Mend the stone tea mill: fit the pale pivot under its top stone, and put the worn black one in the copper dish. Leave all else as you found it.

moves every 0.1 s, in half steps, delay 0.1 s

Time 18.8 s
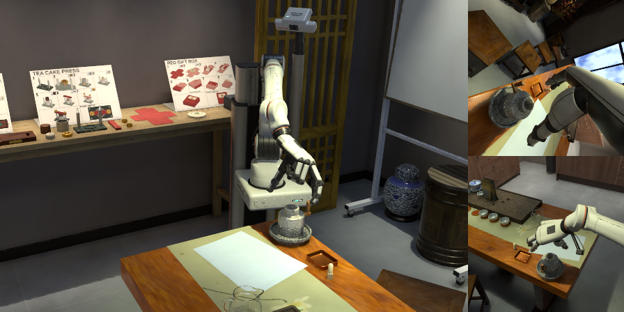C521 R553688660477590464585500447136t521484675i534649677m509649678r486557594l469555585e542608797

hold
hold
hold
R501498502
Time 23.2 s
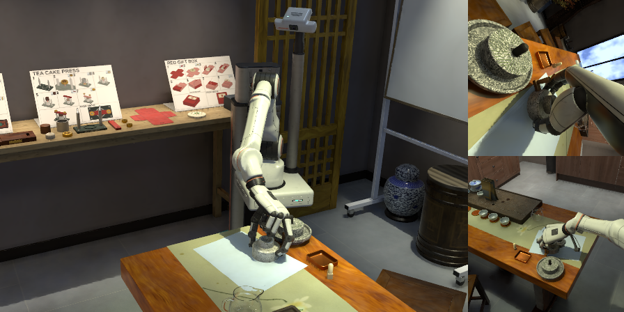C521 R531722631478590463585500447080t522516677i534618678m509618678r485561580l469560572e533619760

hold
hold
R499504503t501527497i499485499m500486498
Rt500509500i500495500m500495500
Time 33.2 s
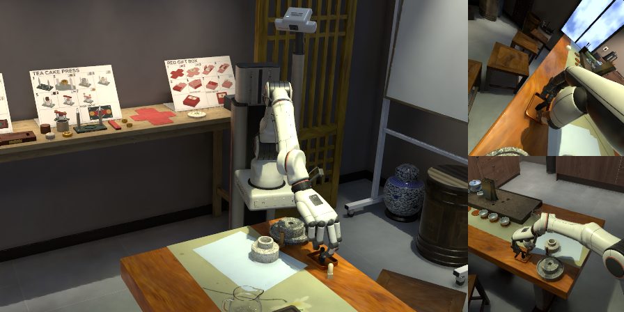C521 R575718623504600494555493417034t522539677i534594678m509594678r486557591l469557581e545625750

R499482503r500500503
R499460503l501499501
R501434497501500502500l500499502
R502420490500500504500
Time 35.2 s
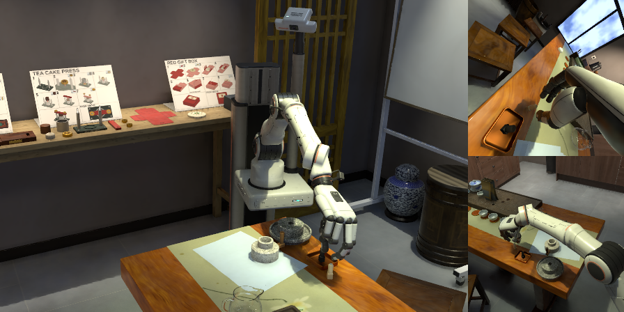C521 R578707602483597481555493417030t521541677i534592678m509592678r486557594l470556585e551634740

R491512496512500483500t500505500i500494500m500495500
R491516491514500475500t500505500i500494500m500495500
R491526491514500475500t500504500i500494500m500495500
R492536493512500479500t500505500i499494500m500495500
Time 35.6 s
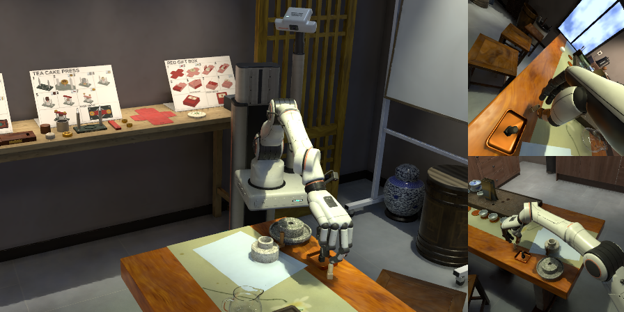C521 R577712600498600491554494416016t521547677i534584678m509585678r486557594l470556585e548641734

R496538497506500486500t500505500i499494500m500495500
R497534499502500495500t500505500i500494500m500495500
R501518502t500505500i500494500m500495500
R501506502500500500500t500500499i500499500m500498500
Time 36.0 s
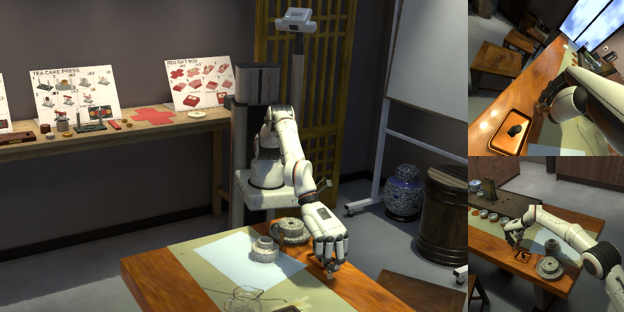C521 R578719600504600494554493416006t522551677i534578679m509580678r486557594l470556585e546644731

Rt500504499i499498499m500499499r500500499l500500499
Rt501508497i499496498m500498498r500500496l500500497
Rt501511497i499495498m500496498l501500496
Rm500496498r500500496l501501496
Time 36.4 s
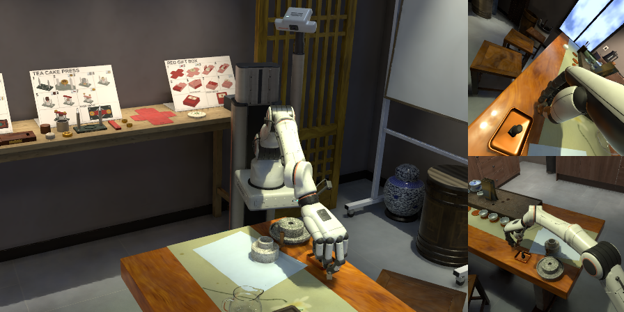C521 R578719600504600494554493416004t522553676i534577678m509579678r486557591l470556582e546644731

Ri499495498m500495498r500500496l501501496
Rr500500496
Rr500501496l500501497
Rr500501496l500501497
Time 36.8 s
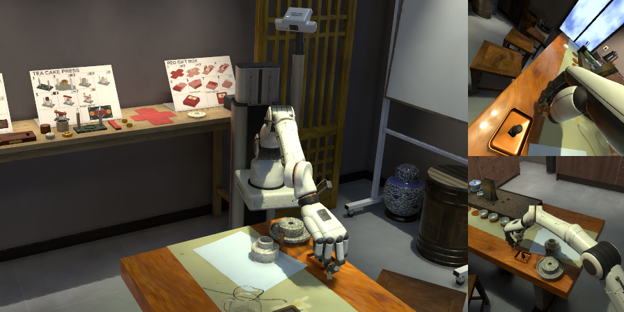C521 R578719600504600494554493416003t522553676i534576678m509579678r486557586l470557578e546644731

hold
R499482503r499501496l500501497
R499462503
R496436506498498501500r499501497l500501497
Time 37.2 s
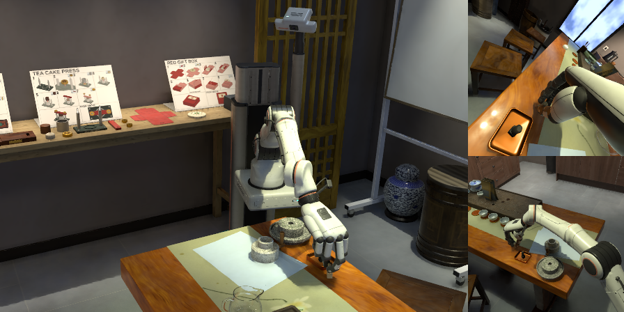C521 R578715600504600494554493416003t522553676i534576678m509579678r486558582l469559574e546644731

R495418516499496503500
R488416535497492508500r500502498
R483424555495486512500
R475450575493480517500
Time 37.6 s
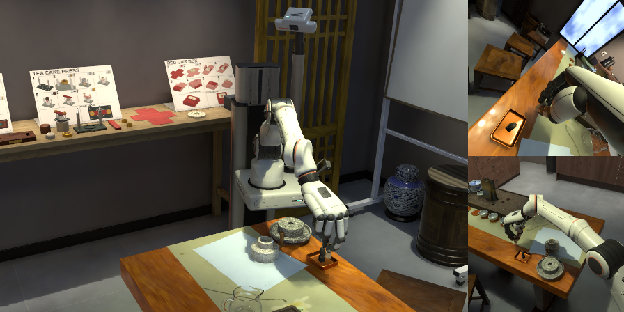C521 R575699607499600491559493420003t522553676i534576678m509579678r486560580l469559572e546635739

R469474589492476520500
R468492597496474518500
R466498598498474514500
R463500595504474509500
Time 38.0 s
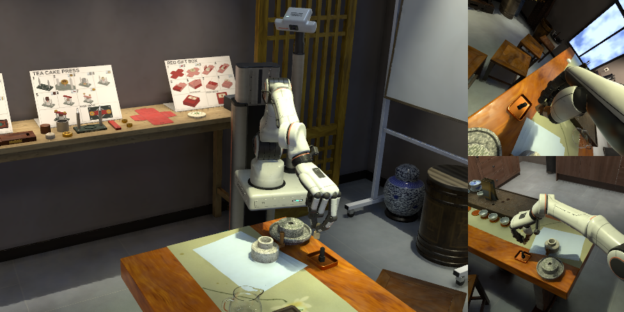C521 R568696626489598484573497432003t522553676i534576678m509579678r486560580l469559572e544620757

R462500593511474504500
R463500590517474498500
R463500590520474495500
R463504586521476494500
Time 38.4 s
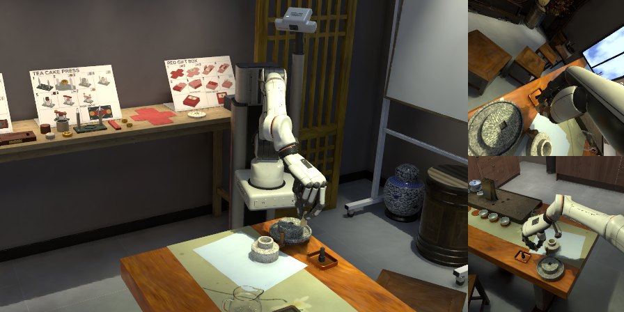C521 R560696646492599489585501448003t522553676i534576678m509579678r486560580l469559572e540615767

R465510578522478491500
R473518558519484493500
R484522535513490496500
R494516519
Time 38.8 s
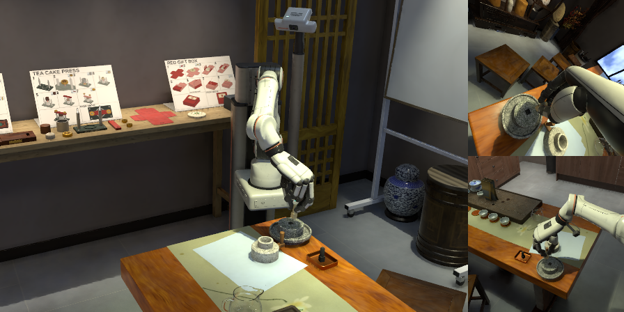C521 R555699659497600498591502459003t522553676i534576678m509579678r486560580l469559572e537615769

R497508508
hold
R498500501503500501500
hold
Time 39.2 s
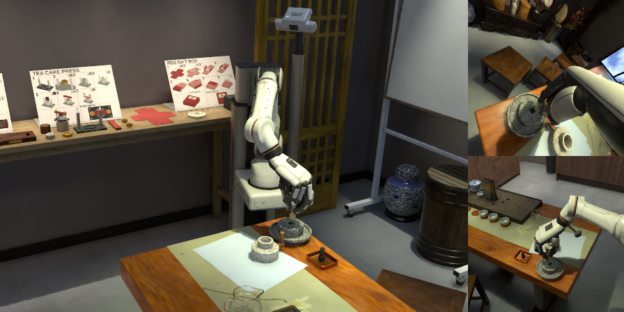C521 R555700660497600501591503459003t522553676i534576678m509579678r486560580l469559572e537615768

hold
hold
R499498503
R498500505499502498500
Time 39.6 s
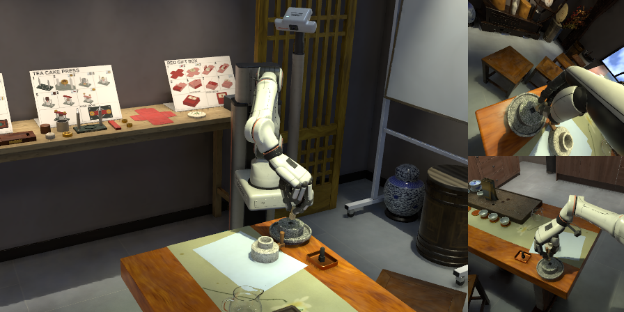C521 R555700660497600501591503459003t522553676i534576678m509579678r486560580l469559572e537615768

R498502505
R498504505497502499500
R497502504496504497500
R496500506
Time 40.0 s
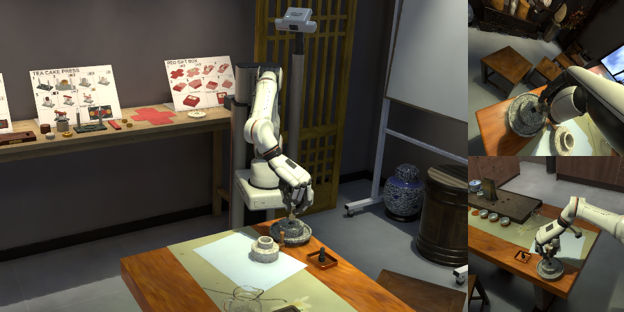C521 R554701660499600500590501457003t522553676i534576678m509579678r486560580l469559572e537614769

R496502506499502498500
R498504505499504498500
R497502504497504499500
R496502506497502499500
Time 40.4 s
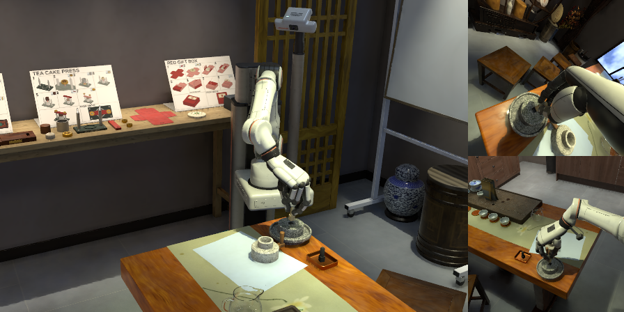C521 R554702661500600499589500455003t522553676i534576678m509579678r486560580l469559572e537614771

R498502505499502498500
R497502504498504496500
R498502505
R496502506497502499500
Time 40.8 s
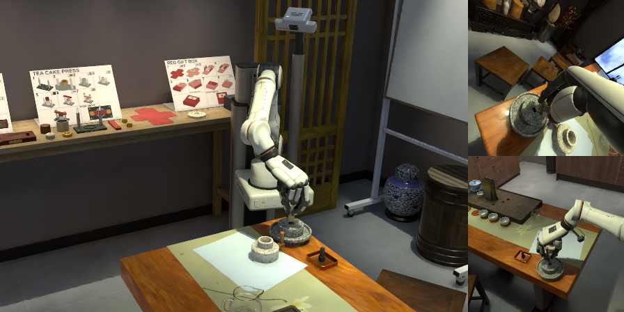C521 R554703662502600498588498453003t522553676i534576678m509579678r486560580l469559572e537613772

R498502505497502499500
R498504505499504498500
R497508504499502498500
R497508504
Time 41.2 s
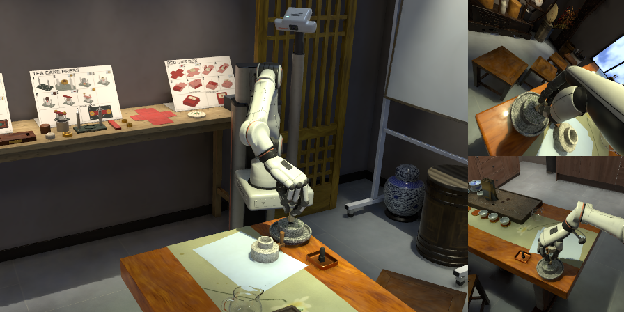C521 R553704662503600497588496452003t522553676i534576678m509579678r486560580l469559572e537613773

R499508503
R499508503500502500500
R499510503
R501510502
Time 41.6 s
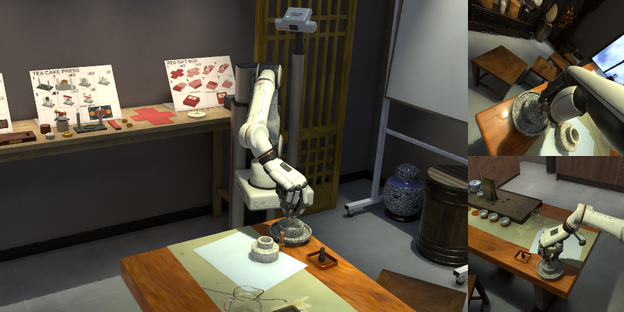C521 R553706663503600496587496451003t522553676i534576678m509579678r486560580l469559572e537613773

R501498502
hold
hold
hold
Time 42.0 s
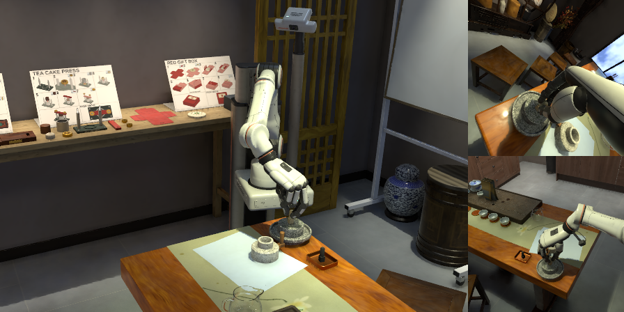C521 R553706663503600496587496451003t522553676i534576678m509579678r486560580l469559572e537613773

R498498501
hold
Rt502508498r500501499
Rt501506498i499497499m500496498
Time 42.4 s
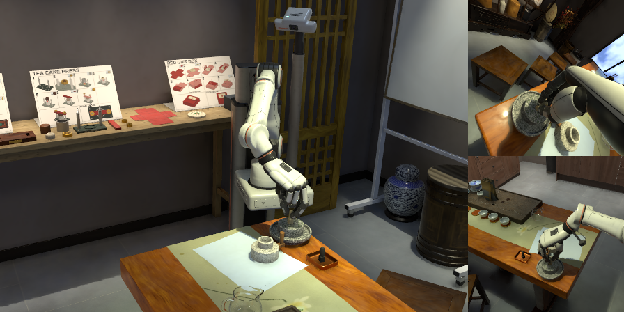C521 R553706662503600496587496451003t522553676i534576678m509579678r486560580l469559572e537613773

R499496503497502499500r500501500
R499494503
R501494502497504499500m500497499
R500500500
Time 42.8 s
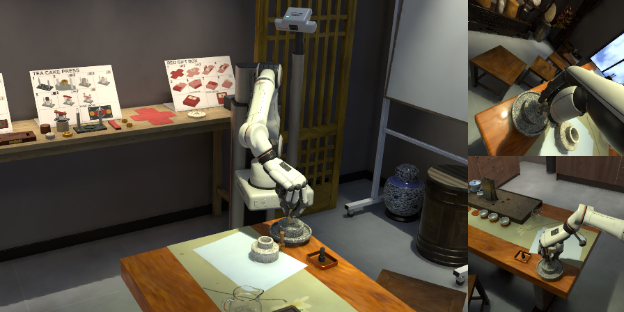C521 R553705663503600495586495450004t522553676i534576678m509579678r486561580l469559572e537613774

R501504502
R499508503
R499510503
R500498500t501508498i499496499m500496498
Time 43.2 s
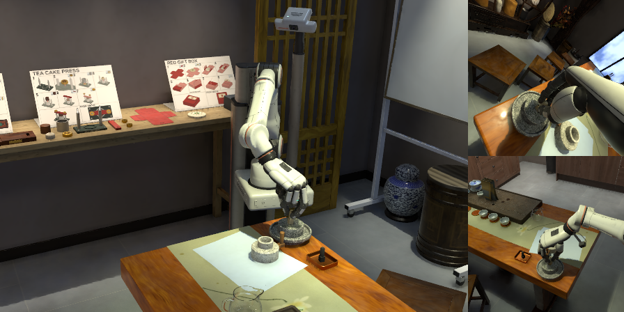C521 R553706663503600495586494449003t522553676i534577678m509579678r486561580l469559572e537612775

R500496500
hold
R499500503
hold
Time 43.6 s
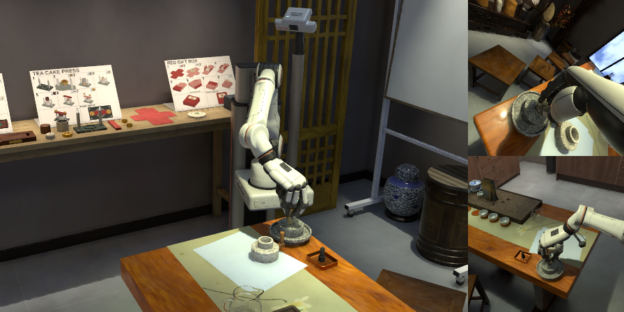C521 R553706662503600495586495449003t522553676i534577678m509579678r486561580l469559572e537613774

hold
Rt500509498i498495498m499495498
R499500503t501513496i498493497m499493497
R499504503t501514496
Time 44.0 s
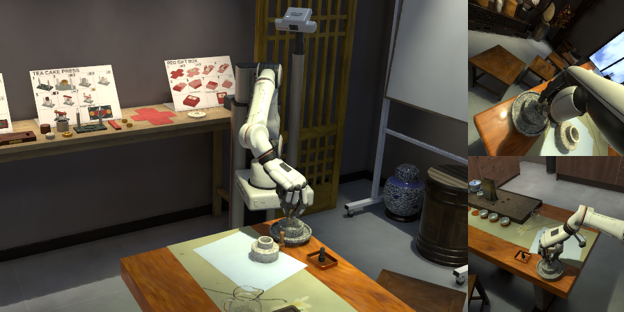C521 R553706663503600495586495449003t522553676i534576678m508579678r486561580l469559572e537613775

R499506503t501515495i498492497m500493497
R500508500m500492497
Rt501515495i498491497
R498506501
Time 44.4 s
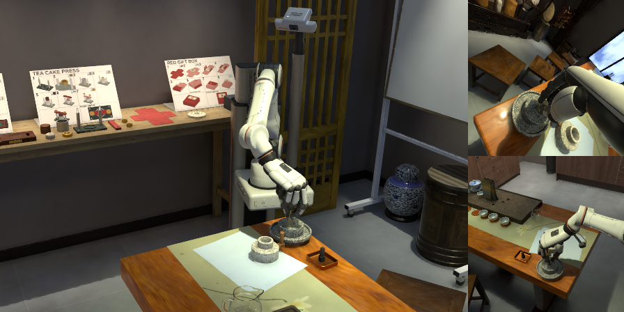C521 R553707663503600495586494449002t522554676i534577678m509579678r486561580l469559572e537613774

hold
R498502501
hold
R499502503
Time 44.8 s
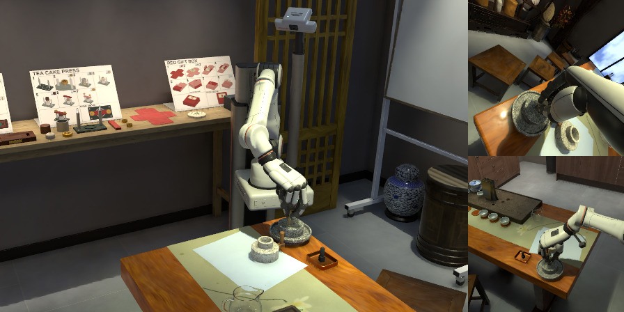C521 R553706662503600495586494449002t522554676i534576678m509579678r486561580l469559572e537613774

R502500504
hold
R503500501
R501498497t500513496i498493497m500493496
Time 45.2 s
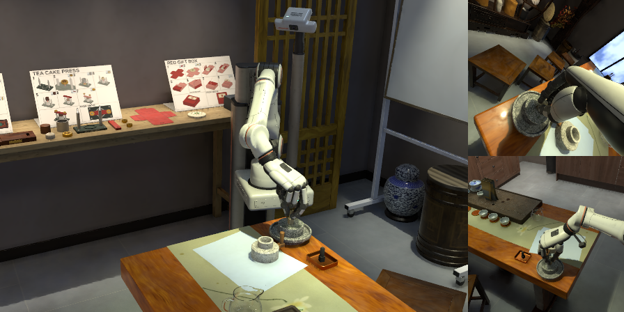C521 R554706663503600495586495449002t522554676i534576678m509579678r486561580l469559572e537612775

R499500498t500510497i498494498m500494497r499501499
R500504500
Rt500512496
R501506502t500513496i498492497m499493497
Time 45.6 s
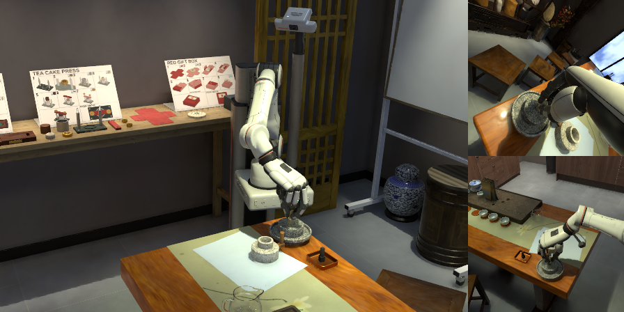C521 R554706662503600495586495449002t522554676i534576678m509579678r485561579l469559572e537613774

Rt500515495m499492496
R497502499
R496502497t501515495
hold
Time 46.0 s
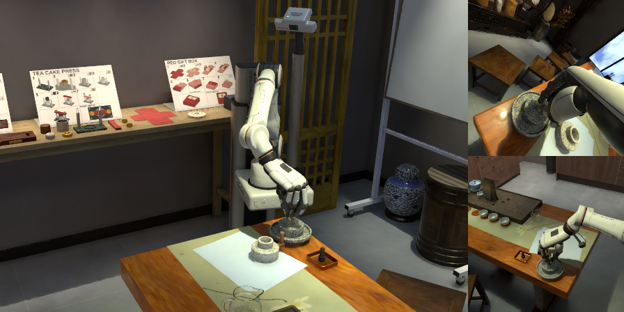C521 R553706662503600495586494449002t522554676i534576678m508579677r485561579l469559572e537613774

R496500502
R495500503
hold
R499496503
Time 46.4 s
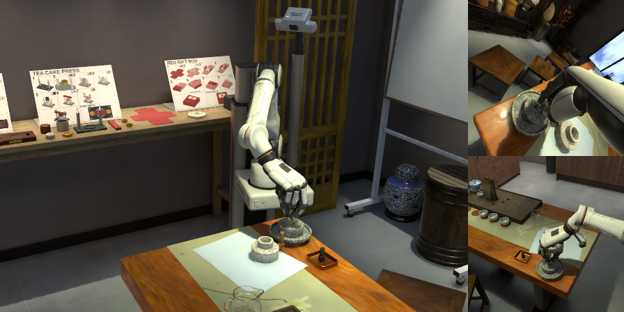C521 R553706662503600495586494449001t522554676i534576678m508579677r485561579l469559572e537613774

R501498506
R500502504
R501506502
R500506500t500513496m500493497
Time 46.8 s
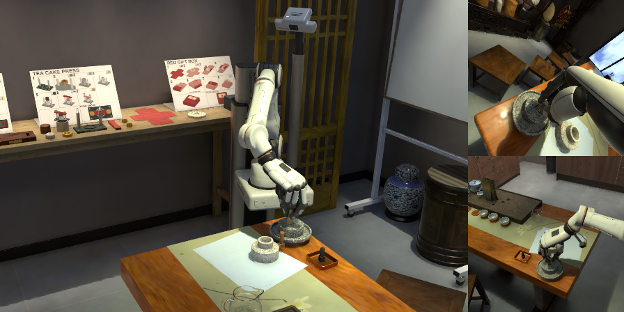C521 R553707663503600495586494449001t522554676i534576678m508578677r485561579l469559572e537612775

R501508502t500514495m500492497
R498508501t500515495i497492497
hold
R498506501
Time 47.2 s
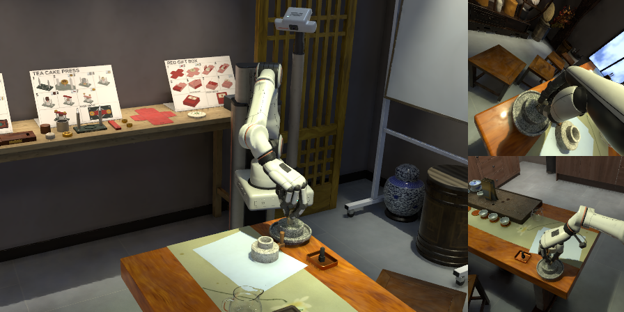C521 R553707663503600494586494449001t522554676i534576678m508579678r485561579l469559572e537612775

hold
hold
R498504501
R499502503
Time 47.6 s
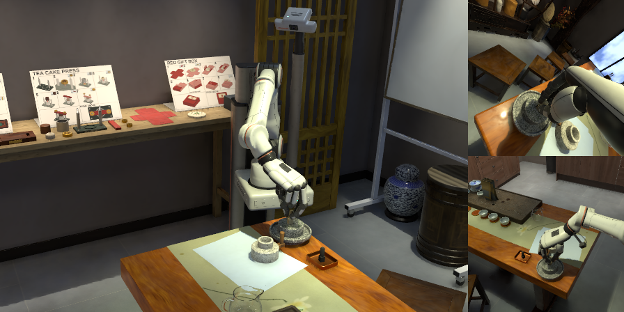C521 R553707663503600494586494449002t522554676i533576678m508579678r485561579l469559572e537612775

R501502502
R501504502
hold
R498506501
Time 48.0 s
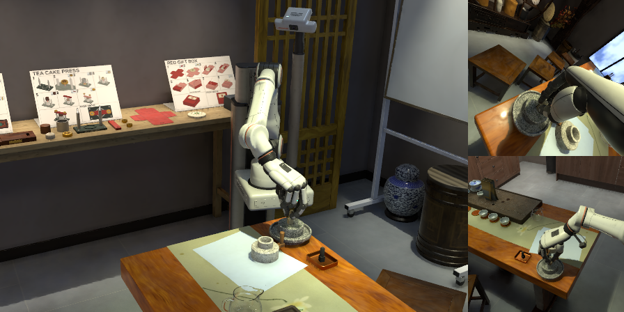C521 R553707663503600494586494449002t522554676i533576678m508579678r485561579l469559572e537612775

R498508501
R501506502
R501504502
R500504500
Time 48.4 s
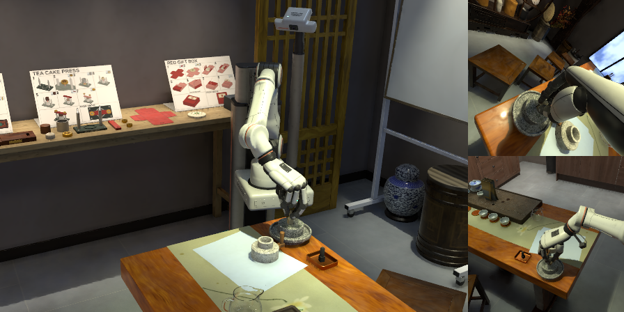C521 R553707663503600494586494449002t522554676i533576678m508579678r485561579l469559572e537612775

hold
hold
R498506501
R500508500
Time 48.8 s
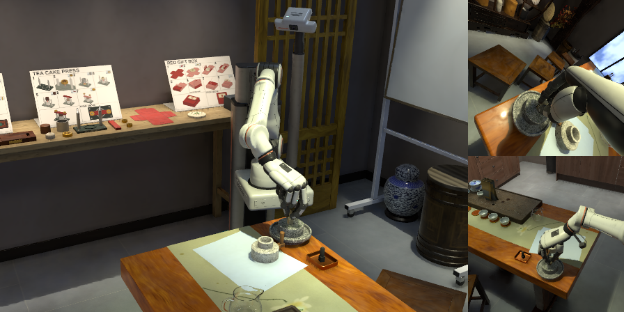C521 R553707663503600494586494449002t522554676i533576678m508579678r485561579l469559572e537612775

R503504501
R502504499
R499504498
R498504501
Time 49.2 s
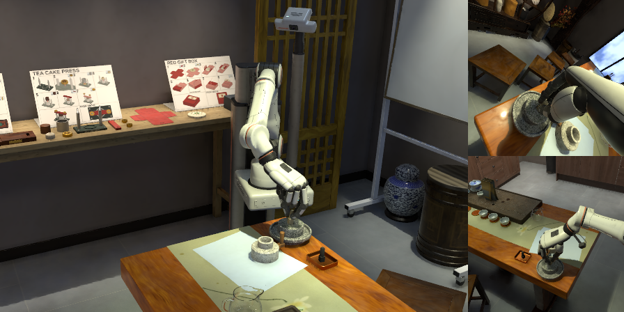C521 R554707663503600495586495449002t522554676i533576678m508579678r485561579l469559572e537612775

R498506501
hold
R500506500
R502502499
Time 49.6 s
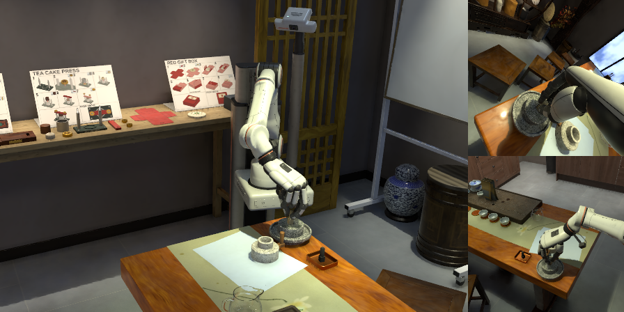C521 R553707663503600494586494449002t522554676i533576678m508579678r485561579l469559572e537612775

hold
R500504500t500514495
R498506501
hold
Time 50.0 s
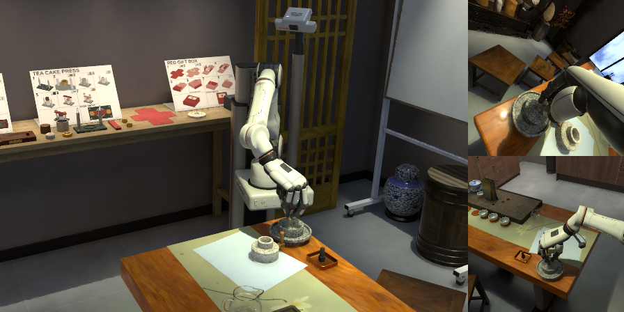C521 R554707663503600495586494449002t522554676i533576678m508579678r485561579l469559572e537612775

R500508500
R499506498
R499504498
hold
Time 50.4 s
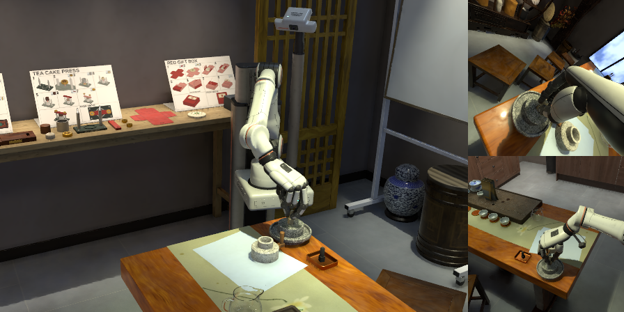C521 R554707663503600495586494449002t522554676i533576678m508578678r485561579l469559572e537613774

hold
R499506503
hold
hold
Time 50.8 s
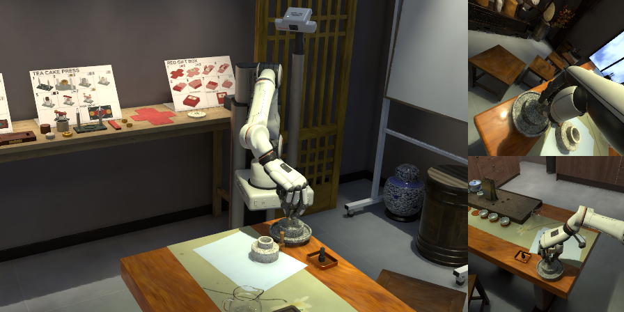C521 R554707663503600495586494449002t522554676i533576678m508578678r485561579l469559572e537612775

R498502496
hold
R498504501
hold
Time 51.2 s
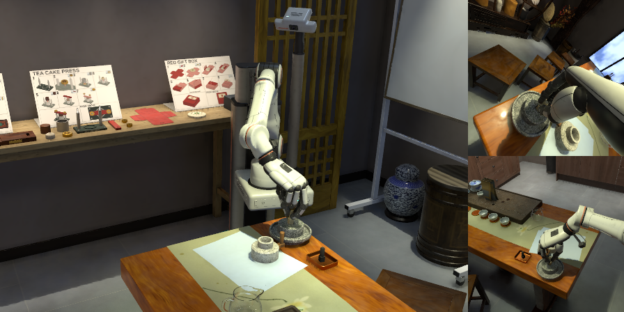C521 R554707663503600495586495449002t522554676i533576678m508579678r485561579l469559572e537613774

R498506501t499514496m500492496
hold
hold
R496504497
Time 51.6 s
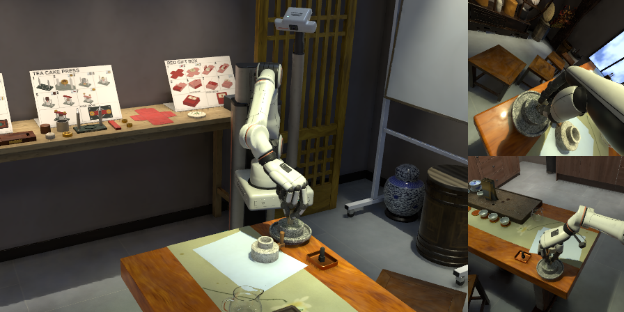C521 R553707663503600495586494449002t522554676i533576678m509578677r485561579l469559572e537613774

R496504496
R497504495
R496502497
R497502504
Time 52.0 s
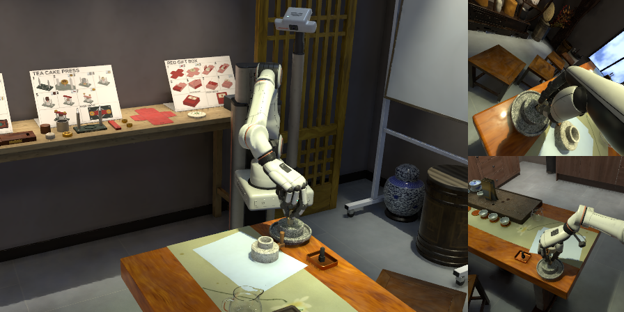C521 R553706662503600495586495449002t522554676i533576678m509579678r485561579l469559572e537613774

hold
R499504503
R499506503
hold
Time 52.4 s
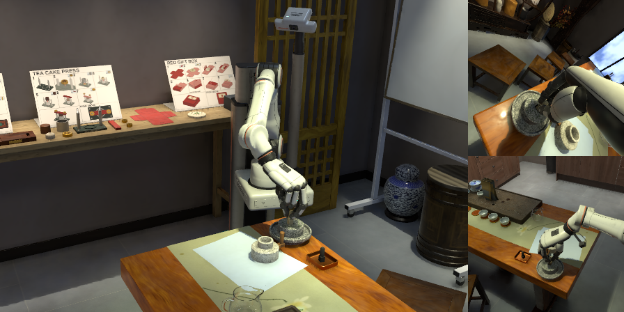C521 R553706662503600495586494449002t521554676i533576678m509579678r485561579l469559572e537613774

R498506501
R496504502
R496504504
R497502504
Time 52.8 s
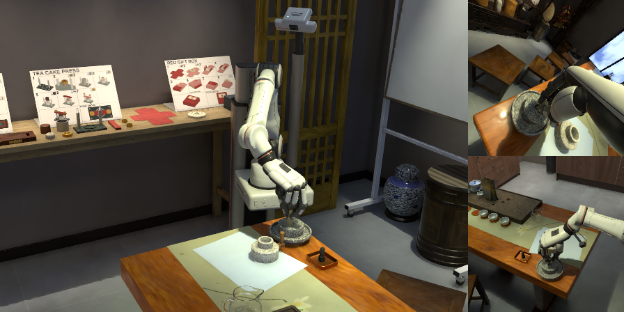C521 R553706662503600494586494449002t521554676i533576678m509579678r485561579l469559572e537613774

R498500505
R498502505
R500500504
R502498504
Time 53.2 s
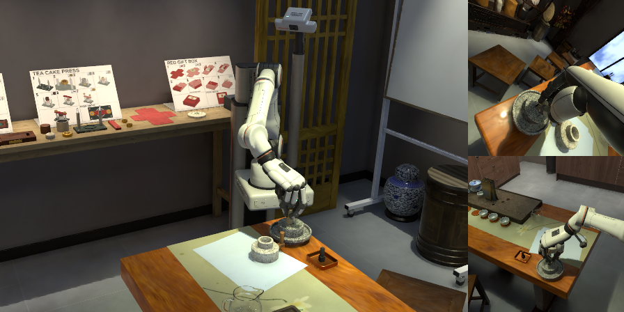C521 R553706663503600495586494449002t521554676i533576678m509579678r485561579l469559572e537612775

R502502504t500513496m500492497
R501504502t499509497i499494498m500494498
hold
R499506503t500511496i498493497m500493497
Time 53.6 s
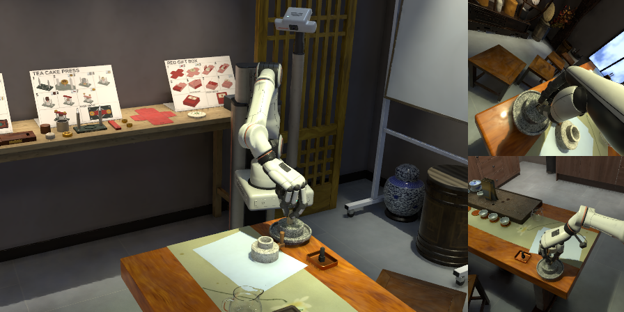C521 R553706663503600494586494449002t521554676i534576678m509579678r485561579l469559572e537612775

R499504503t500513496i498492497m500492496
R501502502t500514496m499491496
R502502504m499492496
Rm499491496
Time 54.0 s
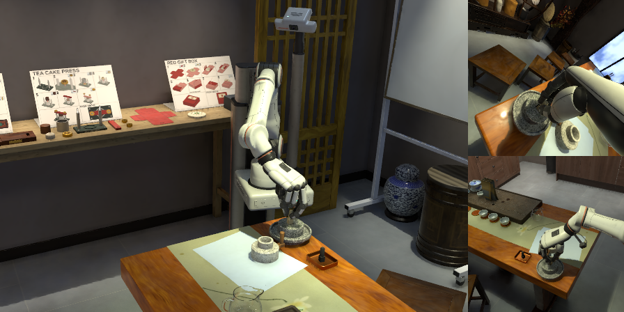C521 R553706663503600494586494449002t521554676i534575678m508579678r485561579l469559572e537612775

R504498503
R504500503
R503500501
R502496499t500509497i498495498m500494498
